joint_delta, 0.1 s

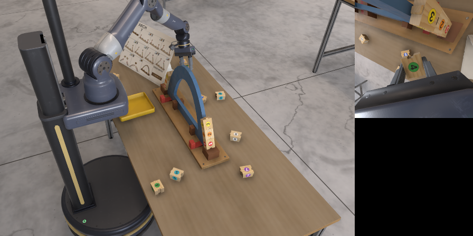R joints -24 62 65 -22 63 2, 570 148 186, 1 -37 -93, -56 77 -31, 43. Torso joints 588. Base. Camera -76 -1231 1170, 29 68 -67, 92 -39 1

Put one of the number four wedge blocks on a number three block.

R488461529468536706490 B500500500
